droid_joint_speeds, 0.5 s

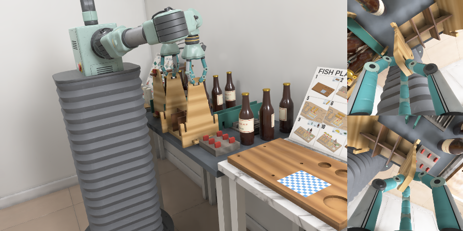R joints 116 75 -108 131 -114 106 -69, 348 -343 291, 1 5 -100, 0 -100 -5, 20, tips 0 -9 147, 19 12 148, -18 13 147. L joints 94 -5 -84 104 -124 114 -19, 346 -127 292, 0 -3 -100, 0 -100 3, 20, tips 0 8 147, 18 -14 148, -19 -13 148. Torso joints 492. Base. Camera -226 -1399 538, 38 87 -31, 90 -43 -11

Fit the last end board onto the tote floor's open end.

[-0.01, 0.00, 0.00, -0.01, 0.00, -0.01, -0.01, 0.97, 0.000, 0.000, 0.000, 0.000, 0.000, 0.000, 0.000, 0.000, 0.000, -0.01, 0.00, -0.01, -0.01, -0.01, 0.00, -0.01, 0.96, 0.000, 0.000, 0.000, 0.000, 0.000, 0.000, 0.000, 0.000, 0.000, 0.000, 0.000, 0.000, 0.000]
